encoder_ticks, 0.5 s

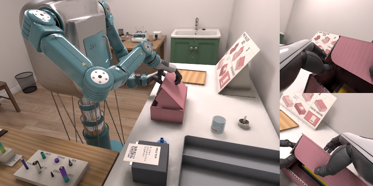R joints 58 20 -73 106 23 -75 76, 478 21 146, 3 25 -97, 99 12 6, 59, tips 16 8 125, 21 80 125, 4 82 125. L joints 16 20 -65 93 -72 -77 161, 475 111 95, 91 -30 -30, -40 -84 -38, 0, tips 18 -37 125, 24 -53 127, 5 -47 124. Torso joints 378. Base. Camera 576 -778 553, -26 82 -50, 96 27 -6
2703,2278,1216,3251,2310,1195,2909,59,16,8,125,21,80,125,4,82,125,2230,2278,1313,3107,1225,1174,3883,0,18,-37,125,24,-53,127,5,-47,124,378,0,0,2048

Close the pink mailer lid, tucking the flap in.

2701,2277,1215,3240,2312,1203,2904,42,15,15,125,21,78,125,4,79,125,2231,2281,1309,3101,1230,1183,3876,0,10,-59,115,19,-35,118,5,-42,121,377,0,0,2048
